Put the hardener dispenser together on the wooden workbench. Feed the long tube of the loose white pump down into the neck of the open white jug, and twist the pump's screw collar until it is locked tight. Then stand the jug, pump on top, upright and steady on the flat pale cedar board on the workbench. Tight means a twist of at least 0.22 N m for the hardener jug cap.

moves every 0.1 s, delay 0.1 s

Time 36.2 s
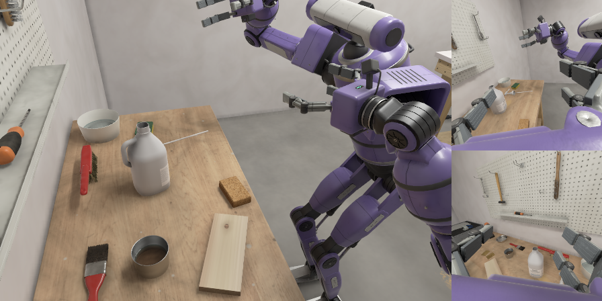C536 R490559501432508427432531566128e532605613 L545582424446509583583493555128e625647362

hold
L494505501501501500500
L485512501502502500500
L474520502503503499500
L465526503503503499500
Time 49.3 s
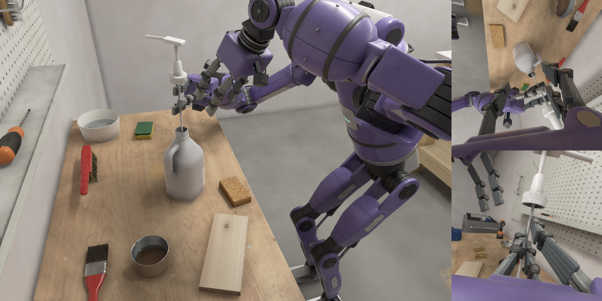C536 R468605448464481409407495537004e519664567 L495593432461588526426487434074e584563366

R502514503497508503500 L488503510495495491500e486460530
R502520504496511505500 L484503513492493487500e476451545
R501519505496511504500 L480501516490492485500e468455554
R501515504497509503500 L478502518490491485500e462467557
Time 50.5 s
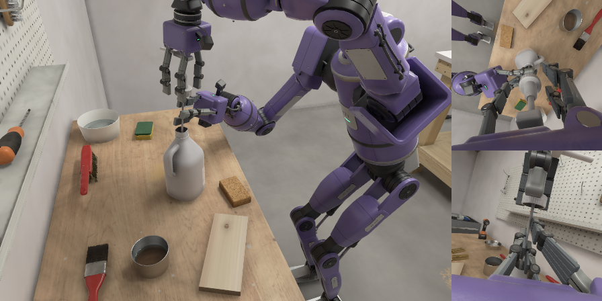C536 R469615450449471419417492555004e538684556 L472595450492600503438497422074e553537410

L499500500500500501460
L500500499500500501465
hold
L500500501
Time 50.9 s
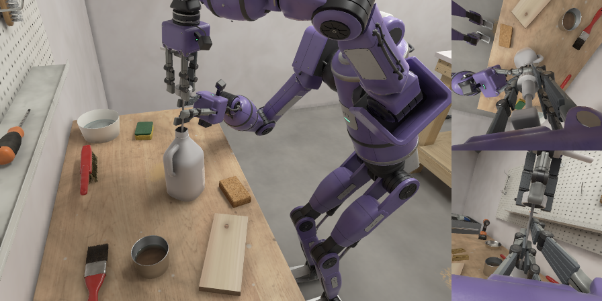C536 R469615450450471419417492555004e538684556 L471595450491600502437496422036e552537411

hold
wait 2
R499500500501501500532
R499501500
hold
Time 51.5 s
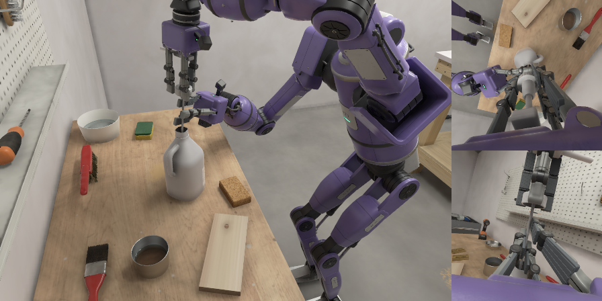C536 R469615450449471419417491555004e538683556 L471595450491600503437497422036e552537411

hold
hold
hold
hold
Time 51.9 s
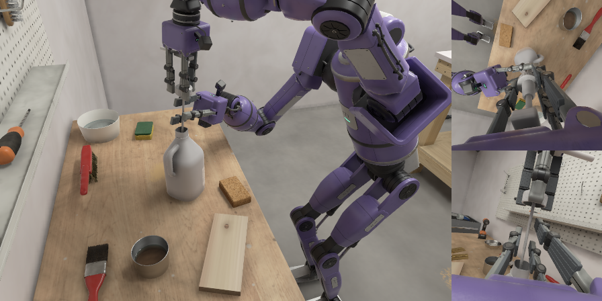C536 R469615450449471419417491555032e538684556 L471595451491600503438497422036e552537411

R500500500500500499511
R501502502501500498500
R502504504503499497522
R502506506505499495500 L500504500500500499500
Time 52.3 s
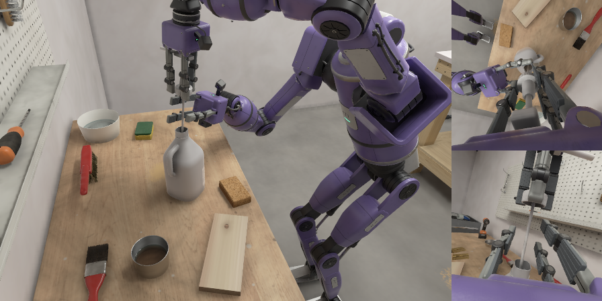C536 R469615450449473419417492555049e538684556 L471595451492600503438497422036e552537411

R503508507506499493530 L499509500
R503510508507499493500 L498513500499500499500
R503511509508499492530 L498514501499500499500
R504516509510498490500 L498516501500500499500
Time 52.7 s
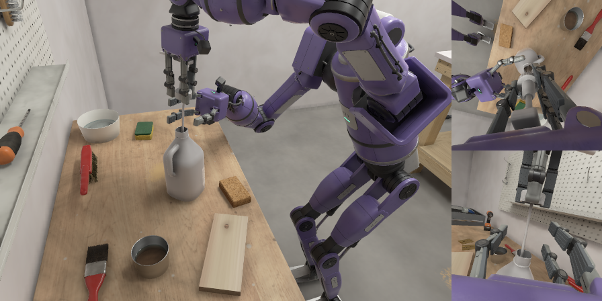C536 R470619453448485416416495553087e537682560 L471598450493600502438497422036e551538411

R503522509511498489530 L498517501500500498500
R501530506512498490500 L497518500
R499537502512498492516 L497518501499500499500
R498542497512498493500 L498518501499500498500
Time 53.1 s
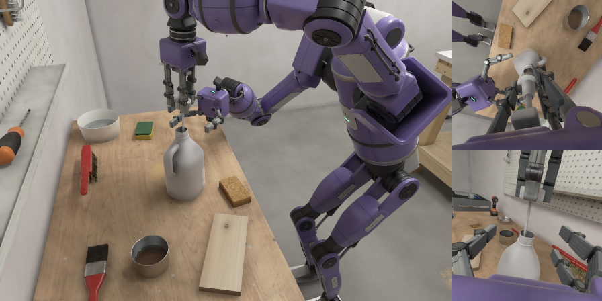C536 R471629457449507414414499551124e534678567 L470606451495600502437498422036e548541411

R496546494511498493500 L498517500
R495547492510498493500 L497517500500500499500
R495546491510498494500 L497518500500500498500
R494540490508498496500 L498517500
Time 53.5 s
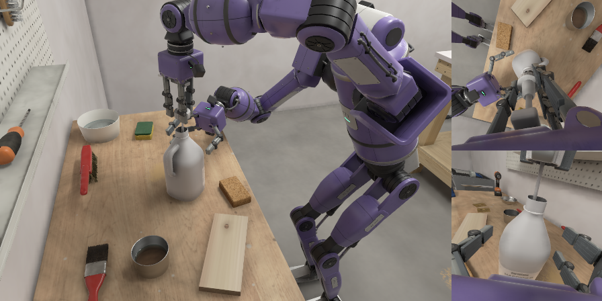C536 R470649455454527415412501548128e534677569 L469614451497600501437499422036e545544412

R493533489505499497500 L498515501499500499500
R494523489 L499512501499500499500
R496515490501500500469 L499509500
R497508494 L499505500
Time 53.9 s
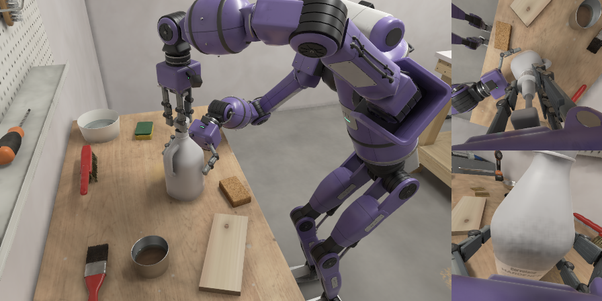C536 R467664450457535417411501546128e534678566 L468621452500600500437500422036e542547413

R499503498 L500502500
hold
hold
hold
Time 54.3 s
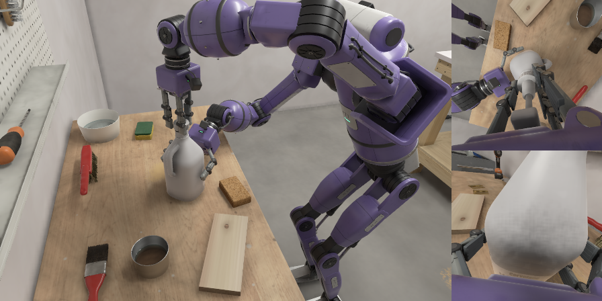C536 R466666448457536417411500546120e534678565 L468622451500600500437500422036e542547413

hold
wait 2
L500501500
L499503500
L499505500
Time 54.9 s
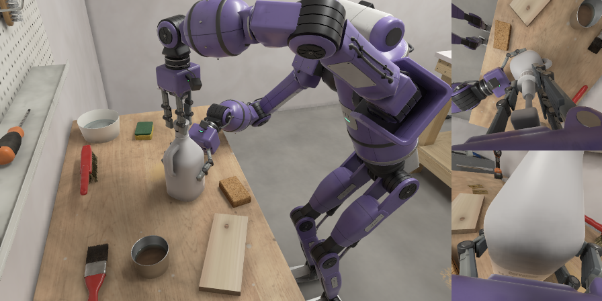C536 R466666449456536417412500547109e534678565 L468622452500600500437500422036e542547413

L499505500
L500505500e499499503
L500505500e500499503
L501505501e499500502
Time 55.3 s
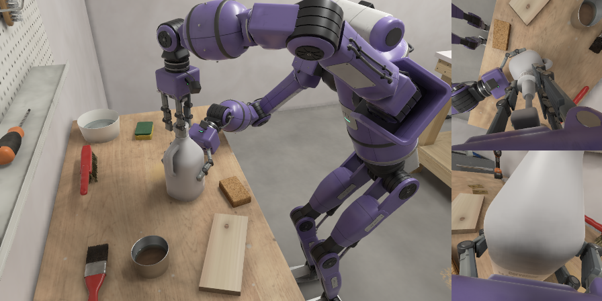C536 R466666449456536417412500547109e534678565 L467625451500600500437500422036e541548413

L501506500e498501501
L500505500e499500501
L500505499
L499504500
